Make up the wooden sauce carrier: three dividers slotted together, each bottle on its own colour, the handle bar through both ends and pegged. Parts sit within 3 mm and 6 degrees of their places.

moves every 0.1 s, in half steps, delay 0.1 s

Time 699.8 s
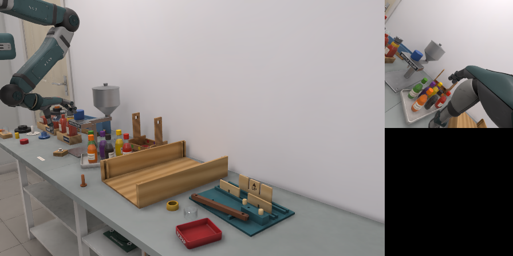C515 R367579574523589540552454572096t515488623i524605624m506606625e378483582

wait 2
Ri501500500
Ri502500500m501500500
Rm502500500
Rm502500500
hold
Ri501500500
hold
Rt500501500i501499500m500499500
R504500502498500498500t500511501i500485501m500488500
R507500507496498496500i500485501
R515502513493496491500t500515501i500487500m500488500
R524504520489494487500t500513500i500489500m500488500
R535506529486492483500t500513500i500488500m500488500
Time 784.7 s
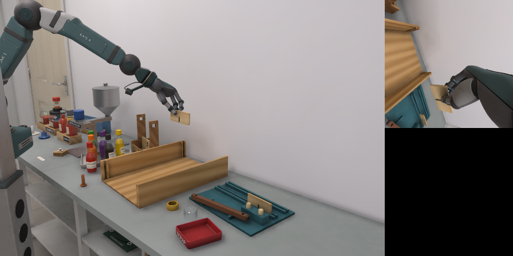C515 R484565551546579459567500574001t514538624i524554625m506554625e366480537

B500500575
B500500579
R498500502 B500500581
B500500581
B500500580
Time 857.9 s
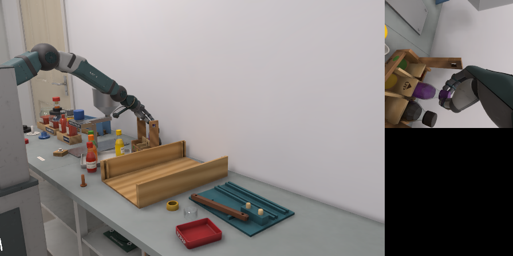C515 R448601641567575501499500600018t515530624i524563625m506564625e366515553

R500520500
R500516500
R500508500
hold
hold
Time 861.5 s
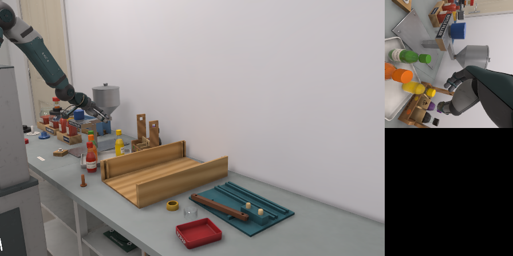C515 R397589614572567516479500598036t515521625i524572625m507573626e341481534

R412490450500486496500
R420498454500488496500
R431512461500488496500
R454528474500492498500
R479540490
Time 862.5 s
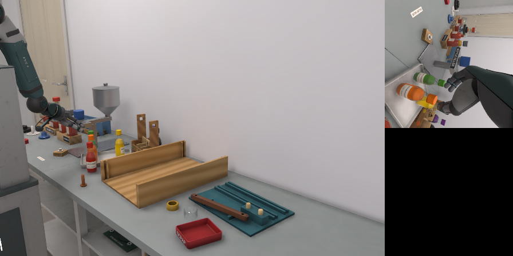C515 R375596602572564525467500595036t515521625i524572625m507573626e334478531

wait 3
R504506502t501498500i500502500m500501500
R510514503
R520526506500504500500
R527536509500504500500
R529538509500504500500
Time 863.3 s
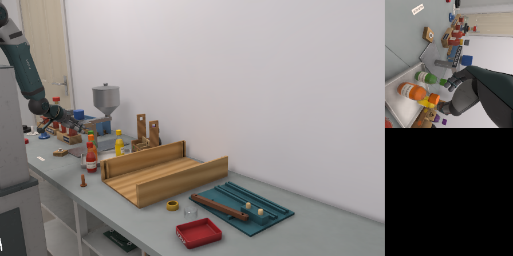C515 R377599602573564524469500595039t515520625i524574625m507574626e336480534

R527532509500504500500
R520522506
R512512503500502500500
R506504501
hold
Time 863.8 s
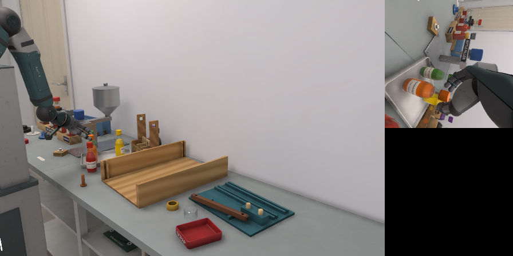C515 R383606604573564522472500596039t515520625i524574625m507574626e341486541

hold
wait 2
Rt500506500i500495500m500494500
hold
Rt500506500i500495500m500494500
Rt500505500i500495500m500494500
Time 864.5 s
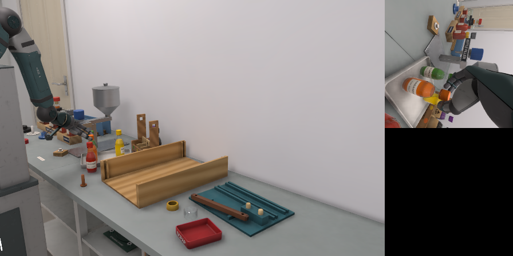C515 R383606604574564522472500596030t516524625i524570625m507569626e341486541

Rt500505500i500495500m500494500
Rt499505500i500495500m500494500
Rt499505500i500495500
Rt500500499i500495500m500499499
Ri500497500
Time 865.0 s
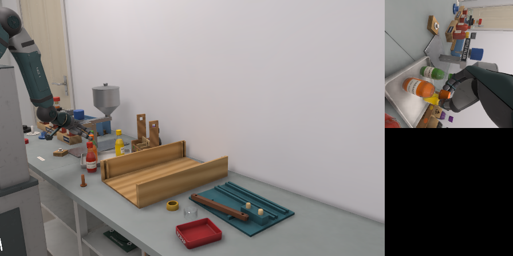C515 R383606604574564522472500596020t515528625i524564626m507564627e341486541

Rt500508498i499498499m500495498
Rt501514497i499497499m500493498
hold
Rt501511498i499496499
hold
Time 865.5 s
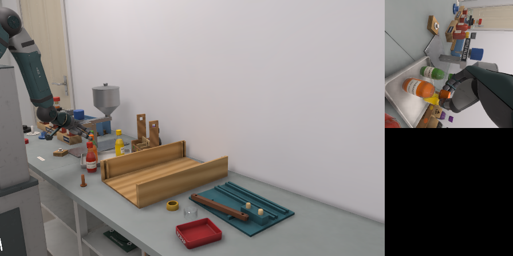C515 R383606604574564522472500596019t516529624i524563626m507564626e341486541

hold
Rm499493497
hold
hold
R500490500
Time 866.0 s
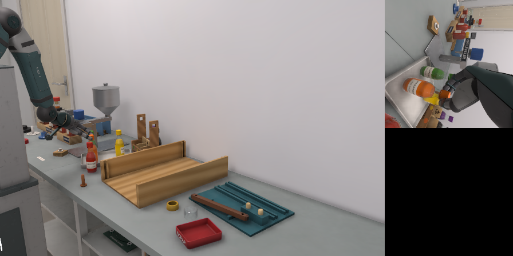C515 R383606604574564522472500596019t515529625i523563626m506563626e341486541

R500476500
R500452500t500511497
R500430500t499512496i500495498
R504410502t499514496m500492497
R512400503500502500500t499515496i499494498
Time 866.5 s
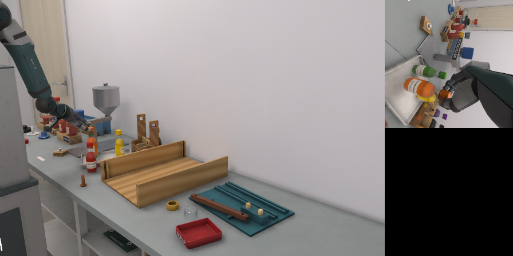C515 R383595604573564522472500596018t516529625i524563625m506563626e337480534

R529398509500504500500
R545404514500508500500
R566418522500510500500t500514496
R582436528500512500500
R594458531500512500500
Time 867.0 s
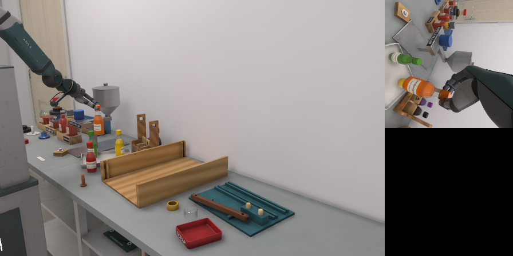C515 R395571608574565517478500597018t515530625i524563625m507563626e330473518

R599474533500512498500
R603488534500512498500
R605496534500512500500
R603500534502512500500
R602502532502510498500
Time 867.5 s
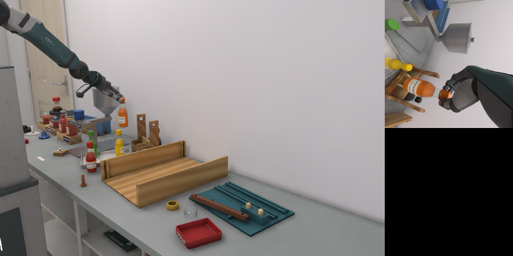C515 R421566617575565508489500599018t515530625i524563625m507563626e340478527

R592512529500508498500
R578526525500506498500
R553538517500504498500
R527544509
R510536503
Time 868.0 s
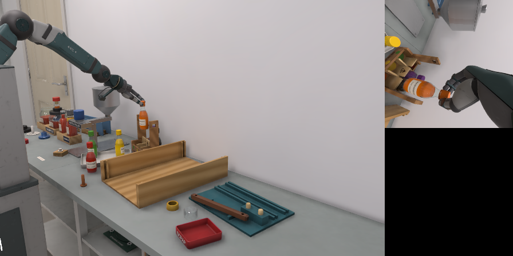C515 R441572624576565504495501600018t515530625i524563625m507563626e353488536

R502524500
R500510500502500500500
hold
hold
hold
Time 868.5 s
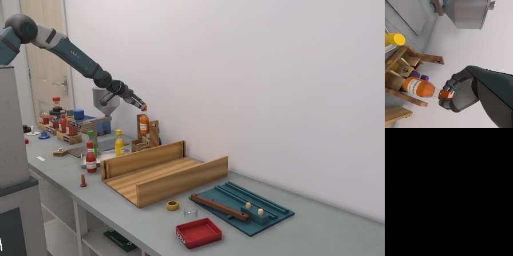C515 R442577624576564504495500600018t515530625i524563625m507563626e356491539

hold
R500510498498500500500
R504522498
R508540497498500502500
R510552497496502502500
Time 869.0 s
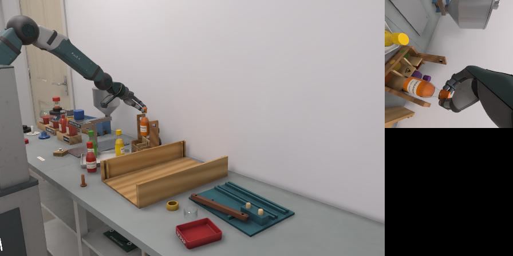C515 R442580624576564503495501600018t515530625i524563625m507563626e356492539

R506556497
R502550498
R498546500500500500500
R498546500
R498544502
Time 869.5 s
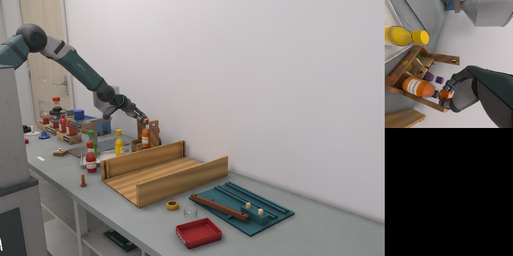C515 R443594623576565502495502600018t515530625i524563625m507563626e361499543

R500540500t499514496i500494498
R498534500
R500528500
R498524500
R500516500
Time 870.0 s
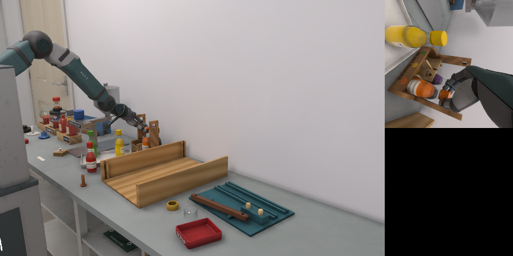C515 R443604623576565502495502600018t515530625i525563625m507563626e364505547

R498508500
hold
hold
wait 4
R502500498
hold
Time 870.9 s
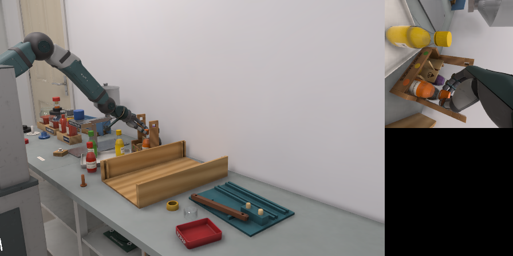C515 R443605623576565502495502600018t515530625i525562625m507563626e364506547

hold
hold
R500502500t500507498i499498499m499496498
Rt501500500i500500501m500499500
Rt500498500i500502500m500502500
Rt500496500i500504500m501504500
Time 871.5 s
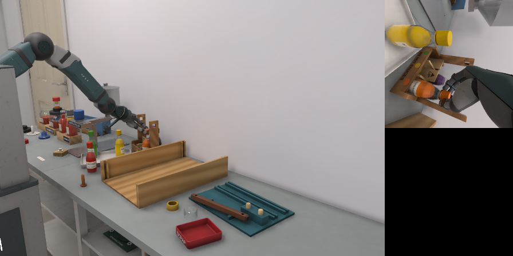C515 R443606623576565502495502600020t515528625i524563625m507564626e365506547

Rt500492500i500510500m500511500
Rt501492499m500509499
Rt501496499i500505500m499505499
Rt500499500
Rt500501500
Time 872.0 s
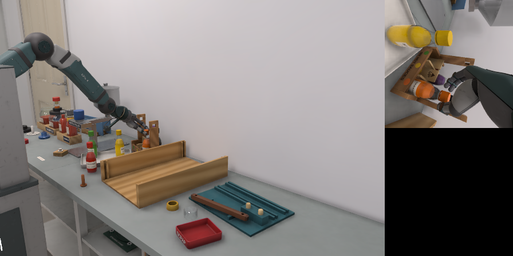C515 R443606623576565502495502600037t515520624i524572625m506573625e365506547

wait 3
R496496500
R492488499
R484474501500498500500
R476458500
R458452498500496500500
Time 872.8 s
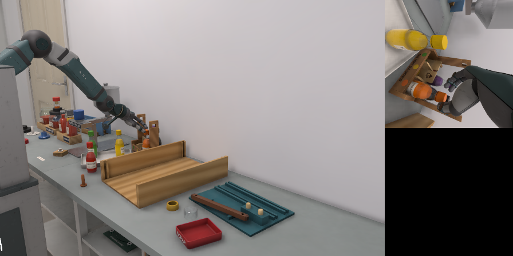C515 R441602623576565503494502600036t515521624i524572625m506573625e363504547

R438454498500492500500
R420462501500490500500
R407468501502488498500
R401474501502488498500
R400474501502486500500
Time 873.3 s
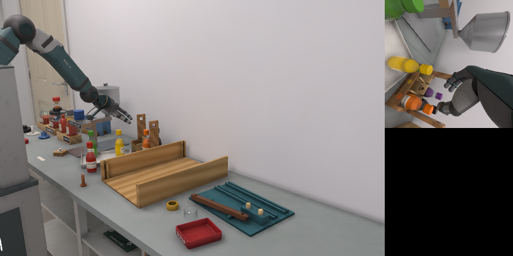C515 R422591623576564510486501599036t515521624i524572625m506573625e353492542

R408484499502488500500
R422500501502488500500
R446518501500492500500
R474534504500496500500
R492538501
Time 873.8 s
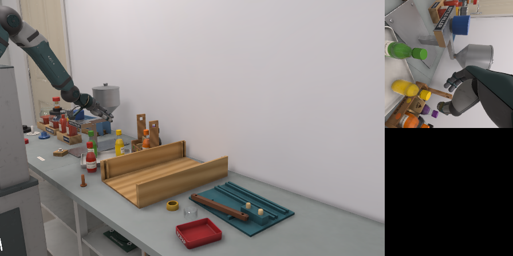C515 R402591623575564518476500597036t515521624i524572625m506573625e343485539

R498530502
R498516500
hold
R500500500
hold
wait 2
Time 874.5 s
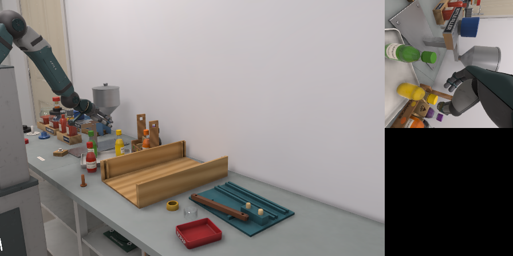C515 R402596623574564518476500597036t515521624i524572625m506573625e345488542

R504506502t500499500i500502500m500501500
R512514503
R522526504500502500500
R528536507500504500500
R530536507500504500500
R526530506500504500500
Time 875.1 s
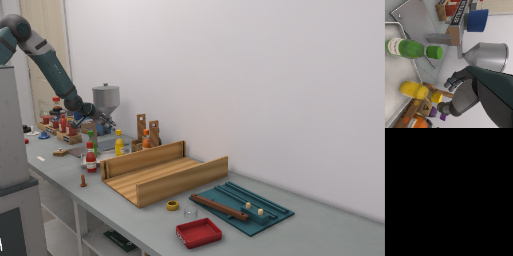C515 R406601624575564517478500598038t515520624i524574625m506574625e348492545

R518520504
R512514501500502500500
hold
hold
hold
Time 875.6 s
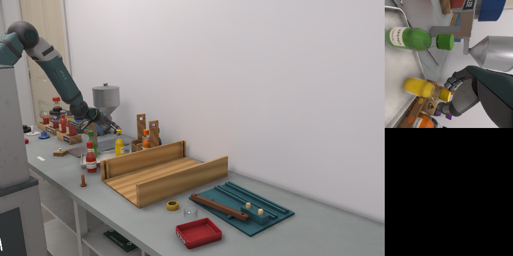C515 R410607625575564515480500598038t515520624i524574625m506574625e352497548

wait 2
Rt500505500i499496500m500496500
hold
Ri500496500m500496500
Rt500504500i500496500m500496500
Rt500504500i500496500m500496500
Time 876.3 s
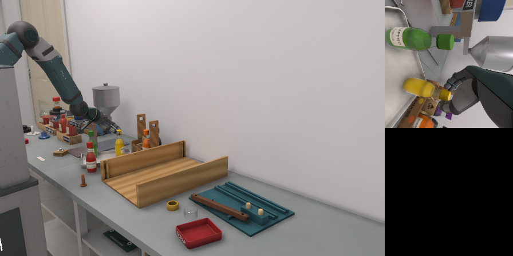C515 R410607625575564515480500598030t515525624i524570625m506570625e352497548

Ri500496500m500496500
Rt500504500i500496500m500496500
Rt500504500i500496500m500496500
Rt500504500i500496500m500495500
Rt500501500i500501500m500499500
Rt500506498i500499499m500498498
Rt501511497i499497499m500496498
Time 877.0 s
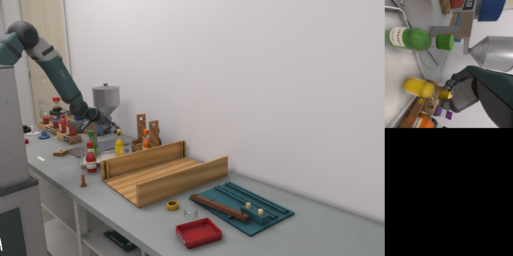C515 R410606625575564515480500598020t515528625i524564625m506564626e351496548

Rt501513496i499494498m500494497
hold
Ri499494499m500493498
hold
hold
hold
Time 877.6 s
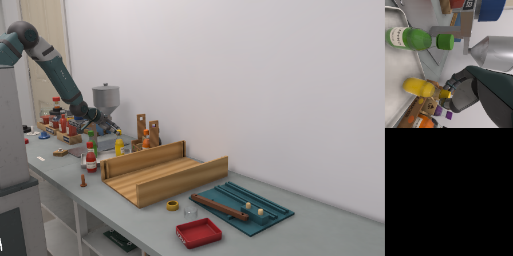C515 R410607625575564515480500598018t516530624i524564625m507564625e352497548

R500490500
R500478500
R500458500
R504440500
R518424506500502500500
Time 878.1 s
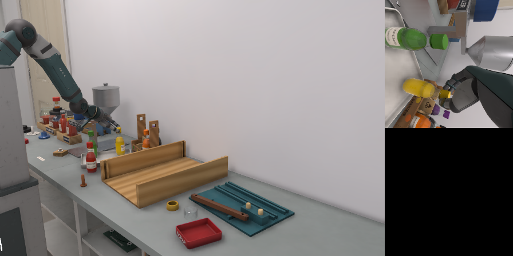C515 R410602625575564515480500598018t516530624i524564625m507564625e350494546

R535418511500504500500
R559430518500506500500
R574446523500508500500
R576458523500508500500
R568464520500508500500
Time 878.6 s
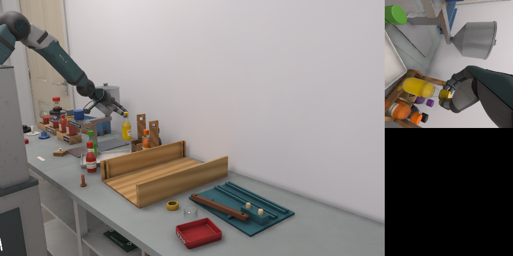C515 R421584629575564512484500599018t516530624i524564625m507564625e349489541

R555470517
R543476512500504498500
R529484509
R518488506502502500500
R508494501
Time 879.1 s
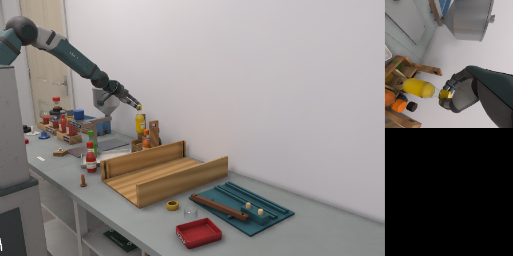C515 R435577633576564508489501599018t516530624i524564625m507564625e354493542

hold
hold
hold
hold
R502510500500500500500
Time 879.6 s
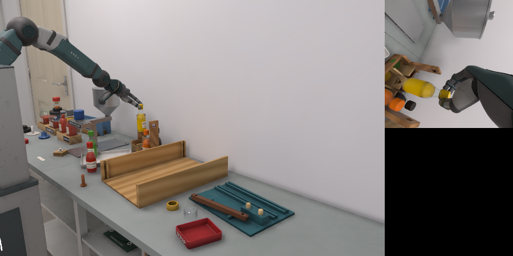C515 R436577633576565508489500599018t516530624i524564625m507564625e354493542

R502522502498500502500
R504540502498502504500
R506552503t499511497
R504556500500502502500
R502550500
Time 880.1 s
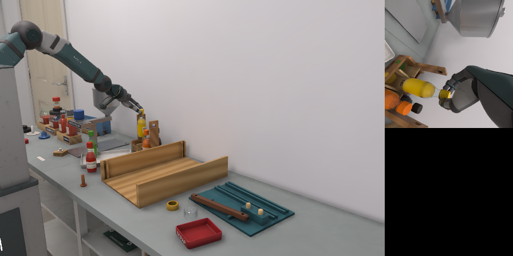C515 R437585634575566507490501600018t516530624i524564625m507564625e357497545

R500546500
R498544500
R498544500
R498540500
R500534500
